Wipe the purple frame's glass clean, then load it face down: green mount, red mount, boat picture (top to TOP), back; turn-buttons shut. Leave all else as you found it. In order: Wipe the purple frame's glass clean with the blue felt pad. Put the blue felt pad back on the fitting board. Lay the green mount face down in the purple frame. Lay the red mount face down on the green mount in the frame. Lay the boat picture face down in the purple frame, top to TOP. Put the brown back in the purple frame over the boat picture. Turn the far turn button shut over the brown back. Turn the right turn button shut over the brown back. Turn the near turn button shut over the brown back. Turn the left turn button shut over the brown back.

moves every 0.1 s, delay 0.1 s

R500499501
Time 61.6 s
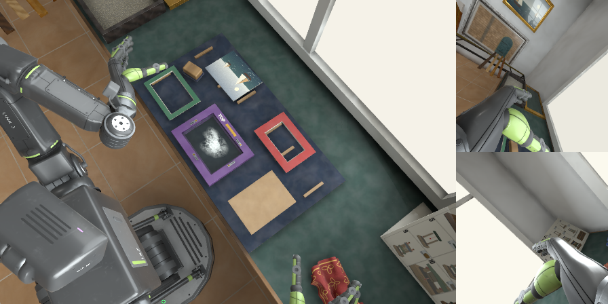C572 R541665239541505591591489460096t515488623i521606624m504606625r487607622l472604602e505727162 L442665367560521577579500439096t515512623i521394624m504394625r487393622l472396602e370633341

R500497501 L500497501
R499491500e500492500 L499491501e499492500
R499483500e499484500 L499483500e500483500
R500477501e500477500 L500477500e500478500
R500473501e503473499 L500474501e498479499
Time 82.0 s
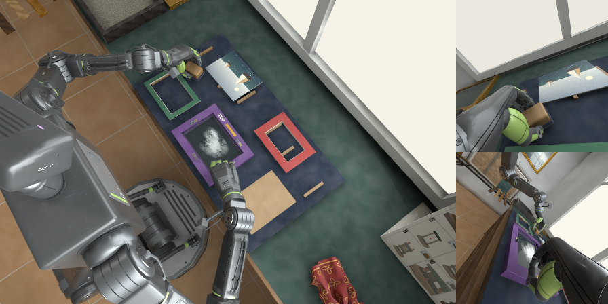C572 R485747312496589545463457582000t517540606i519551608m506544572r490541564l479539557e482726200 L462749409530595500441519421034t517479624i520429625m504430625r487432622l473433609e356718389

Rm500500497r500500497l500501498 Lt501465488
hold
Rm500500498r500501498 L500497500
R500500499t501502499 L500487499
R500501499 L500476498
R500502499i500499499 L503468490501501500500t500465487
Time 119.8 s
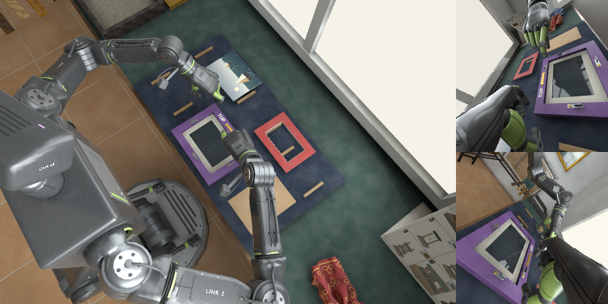C572 R498737330509595531440480577039t515510614i515584615m506544574r490540566l479539560e514696223 L479745375507600495407509536030t516484607i516422608m506456574r490460566l479461559e381713396

L544495489498476502500e545515477
L541493487497476501500e543512476
L538491486497477500500e540509475
L535489485497478499500e537507475
L531487485497479498500e533504475
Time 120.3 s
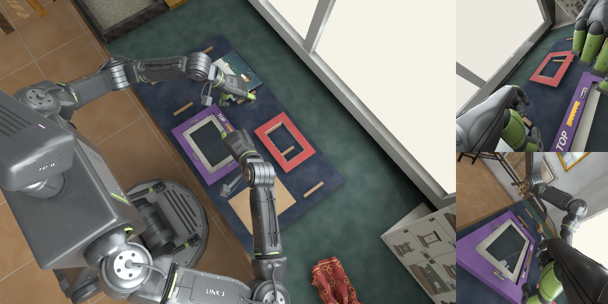C572 R498737330509595531440480577039t515510614i515584615m506544574r490540566l479539560e514695223 L503742368506599491400505492030t516484607i516422608m506456574r490460566l479461559e405721384

L527487486497480497500e529502476
L523487487497482497500e525501478
L519488488497485497500e521500480
L515489490498487497500e517499483
L511491492498490498500e514499486
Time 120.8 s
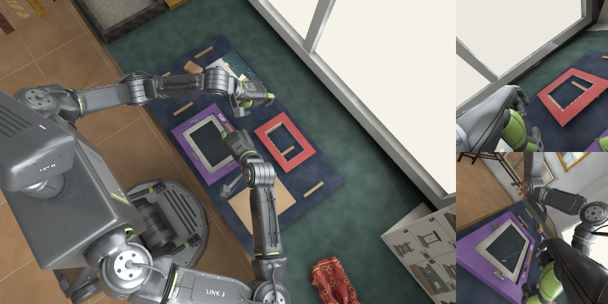C572 R498737330509595531440480577039t515510614i515584615m506544574r490540566l479539560e514695223 L518736361514598487410507458030t516484607i516422608m506456574r490460566l479461559e420722371

L507493493498492498500
L504495496499495498500
L501497498500498499500
hold
L499498500
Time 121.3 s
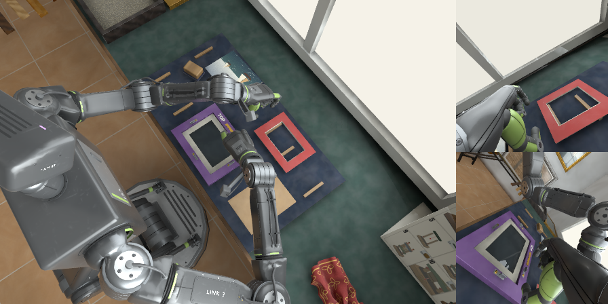C572 R498737330509595531440480577039t515510614i515584615m506544574r490540566l479539560e514695223 L523733357518597487416509446030t516484607i516422608m506456574r490460566l479461559e425722366

hold
L499499500
hold
hold
L497499501
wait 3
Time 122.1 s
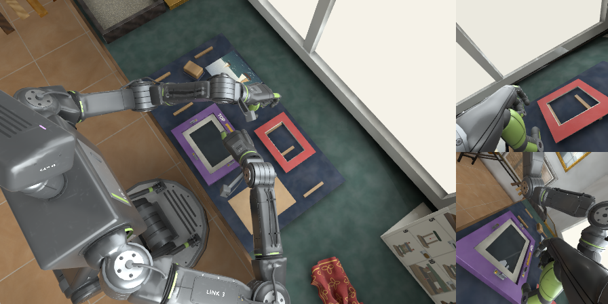C572 R498737330509595531440480577039t515510614i515584615m506544574r490540566l479539560e514696223 L523733358518597487416509446030t516484607i516422608m506456574r490460566l479461559e425722366

R509499497t501506493i501495493 L499503500t501496499i500505500
R521500495500500501500 L498507500
R531501492500500503500t500503498i500499499 L498509500t501495499i500505500
R537501491500501503500t500505499i500495499m500500499r500500499l500500499 L499510500t500496500i500504500
R541500490500501503500t500500499i500500499m500500501r500500501l501500500 L499511501t500497500
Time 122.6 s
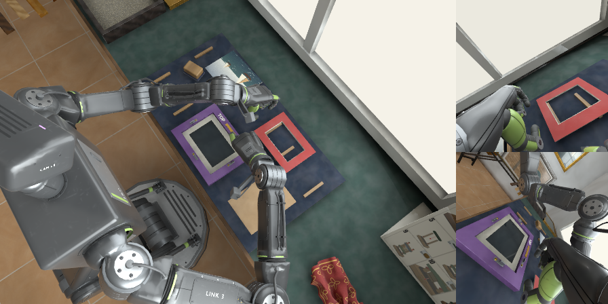C572 R507738328507595531440479577031t516515608i515579610m506544574r490540566l479539560e513696221 L522736357518597487416509447024t516480606i516427608m506456574r490460566l479461559e424723366

R542499490500500503500t501503498i501497498m500500499r500500499l500500499 L498512501t500498499i501504499m500500499r500500499
R543499490500500503500t501506498i501494498m500500497r500500497l500500497 L498512501t500499500i500501500m499500500r501500500
R543501490500501503500t500499500i500501499m500500501r500500501l500500501 L498512500t500498499i500504499m500500499r500500499l500499500
R539506490501501503500t500496500m500500502r500500502e502501512 L499510500t501500500i500498500m500500501r500500501
R534509491500501502500l500500502e502501514 L499508500
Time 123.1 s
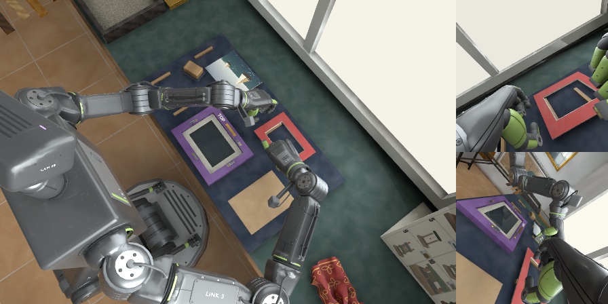C572 R531739322501595531443475578024t516520607i516574608m506544572r490540564l479539558e513697223 L522743358518597487416508447018t516476606i517431607m506456574r490460565l478461559e422726365

R527510493500501501500e502502515 L498507500t500501501
R518508496500500501500 L498506501
R508504498 L499503501
hold
R499499500
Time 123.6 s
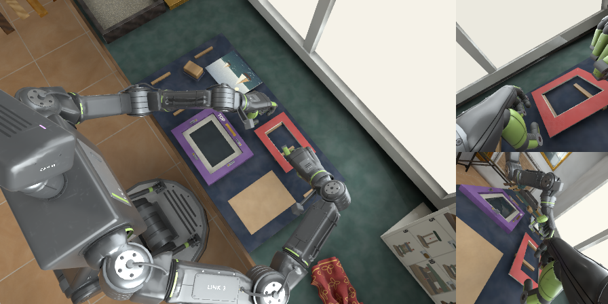C572 R544744319498595532444472578031t516515607i516578608m506544574r490540566l478539560e514698229 L523747358518597487416509447019t517476607i517429607m506456575r490460566l478461559e420727364

hold
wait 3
R498498501 L498498500
hold
R498498501
hold
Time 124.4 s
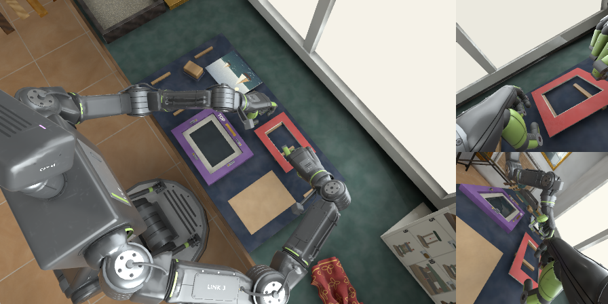C572 R544744319498595532444473578031t516515607i516578608m506544574r490540566l478539560e514698229 L522747358518597487416509447019t517476607i517429607m506456575r490460566l478461559e420727364

hold
hold
R497509501 L498507500
R496518501 L496515499
R497518501 L496517498
R498512501 L497513499
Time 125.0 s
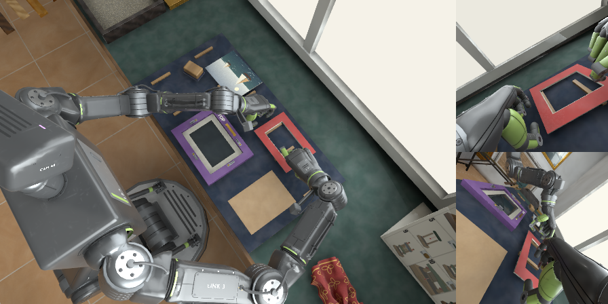C572 R543749319498595532444473578031t516515607i516578608m506544574r490540566l479539560e513700230 L522751357518597487416508447019t517476607i517429607m506456575r490460566l478461559e419728364

R498509500 L498508500
R498506500 L498506500
R499505500 L498505500
R499505500 L499504500
L499505500t500501500
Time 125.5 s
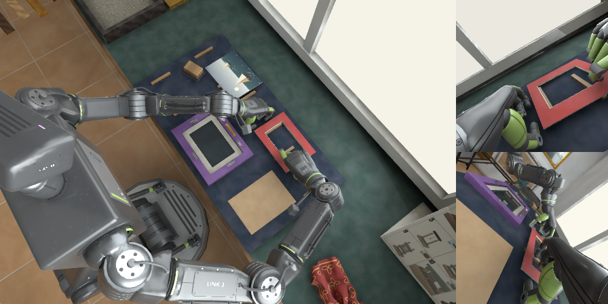C572 R543754319498595532444473578031t516515607i516578608m506544574r490540566l478539560e513702231 L521755357518597487416509447019t517476606i517429607m506456575r490460566l478461559e417730363

hold
R499501501
Lt500502502
L499503500
R497500503 L500499497t500502503
R496499506 L502496494
R495499507 L501496494
